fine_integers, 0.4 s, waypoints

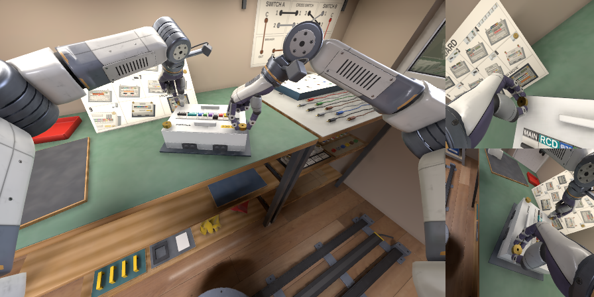R 510 -77 98, 0 -1 -100, 23 97 -1, 18, tips 15 30 125, 25 63 126, 6 63 125, -10 41 58, -21 41 52. L 686 138 98, 0 -1 -100, -89 -46 0, 18, tips 14 -29 125, 24 -62 126, 6 -62 125, -9 -41 57, -21 -40 52. Base. Head -2 41. Camera 135 -4 336, 75 -3 -66, -4 -100 0
51016,-7693,9823,3657,31167,-140,1767,1527,2990,12463,2473,6260,12557,578,6252,12471,-952,4089,5761,-2149,4086,5220,68587,13812,9817,26797,-16248,56,1777,1424,-2928,12457,2374,-6192,12592,562,-6218,12533,-942,-4064,5723,-2115,-4025,5222,0,0,0,-364,7196

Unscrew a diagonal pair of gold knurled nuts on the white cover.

50988,-7660,10030,-7704,30427,-9,292,1538,4577,11975,2284,5407,12273,571,5726,12271,-1053,4181,5670,-2148,4183,5129,68529,13748,10105,30861,-5674,29,328,1696,-4653,11960,2203,-5302,12328,552,-5540,12257,-1023,-4238,5607,-2130,-4160,5097,-1,0,0,-356,7195
